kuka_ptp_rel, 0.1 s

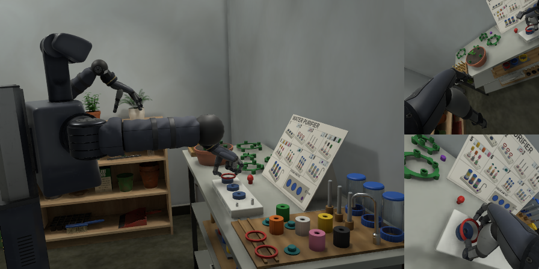R joints 90 23 -100 90 53 -84 103, 621 -94 60, 2 3 -100, 87 -49 0, 33, tips 15 14 110, 15 79 111, 6 45 64, -11 43 57, -22 41 51. L joints 91 89 -51 120 96 -90 23, 404 379 313, 0 0 -100, -98 18 0, 96, tips 15 12 123, 21 -106 124, 4 -106 125, -13 -107 122, -28 -104 102. Torso joints 597. Base. Camera -161 -1179 502, 51 83 -20, 84 -53 -5

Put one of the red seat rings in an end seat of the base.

R: PTP_REL {A1 -0.03, A2 -0.12, A3 0.01, A4 -0.04, A5 -0.01, A6 -0.07, A7 0.06}
R: GRIP(17.6)
L: PTP_REL {A1 -0.03, A2 0.05, A3 -0.02, A4 -0.04, A5 0.02, A6 0.06, A7 -0.07}
